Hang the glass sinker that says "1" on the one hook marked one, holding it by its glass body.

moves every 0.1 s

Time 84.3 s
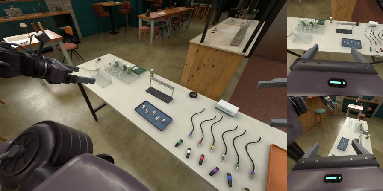C544 R575554300415538536532484593110e620547199 L439567349549560563577504436110e389574252

R500499498 L500499499500500500494
L505503499
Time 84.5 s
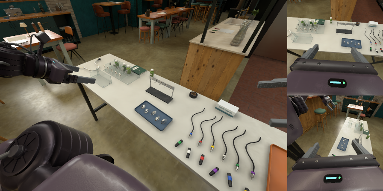C544 R575554300415538536532484593110e620547198 L439567350549560563577504436110e389573252

L511510501500500500481
R500500499 L520518503499501501500
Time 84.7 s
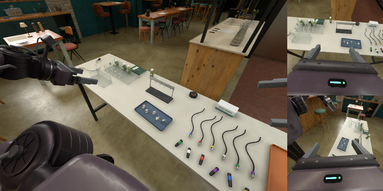C544 R575554300415538536532484593110e620546199 L442569350549560563577504436097e389574252

L528526505498501502479
L533531506496502504500
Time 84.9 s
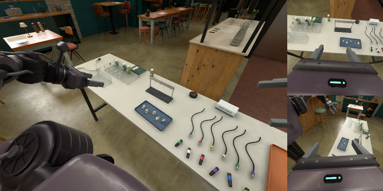C544 R575554300415538536532484593110e620546199 L450577352549563561576504435076e389575254

L535534506495503506485e494490526
L535536506494504506500e495487535
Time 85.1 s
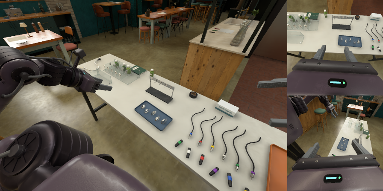C544 R575554300415538536532484593110e620546199 L458585354547568557574504433062e387572259

L535536505493504507485e495482540
L534536505492504507500e498479546
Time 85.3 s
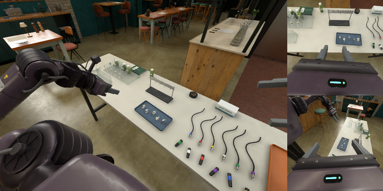C544 R575554300415538536532484593110e620547198 L465593355545573551572504430047e386569268

L534536505492505507485e503481552
L533536506493505507500
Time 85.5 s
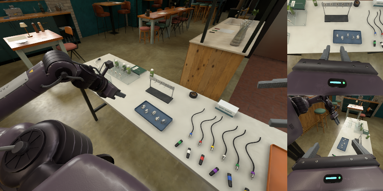C544 R575554300415538536532484593110e620546198 L473602357543579544569503427033e386564279

L533537506493504507493
L532537507493504506500
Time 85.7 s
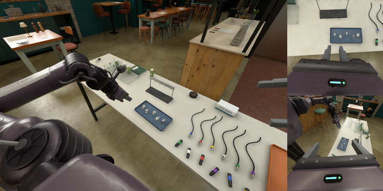C544 R575554300415538536532484593110e620547198 L480610359540583538566503425026e389560290

L531538507493505506500
L530538507494504505500
